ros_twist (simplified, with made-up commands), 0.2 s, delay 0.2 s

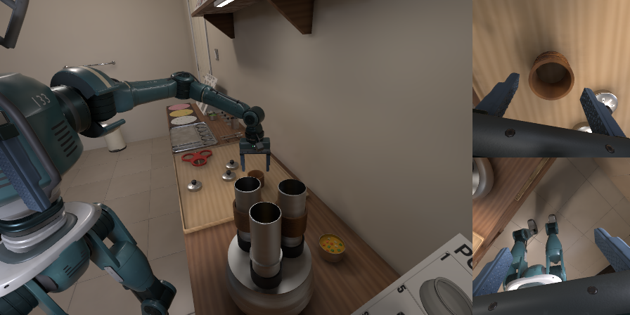R 369 -188 1244, 0 0 -100, 0 -100 0, 110. L 423 492 907, -1 0 -100, -98 -21 1, 83. Base. Camera 613 -223 1364, -31 82 -48, 95 31 -8

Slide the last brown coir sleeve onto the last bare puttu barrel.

right_twist: {linear: {x: 0.000, y: 0.000, z: 0.000}, angular: {x: 0.00, y: 0.00, z: 0.00}}
right_gripper: {position: 0.110}
left_twist: {linear: {x: -0.001, y: 0.006, z: -0.097}, angular: {x: 0.00, y: 0.00, z: 0.00}}
left_gripper: {position: 0.083}
cmd_vel: {linear: {x: 0.000, y: 0.000}, angular: {z: 0.00}}
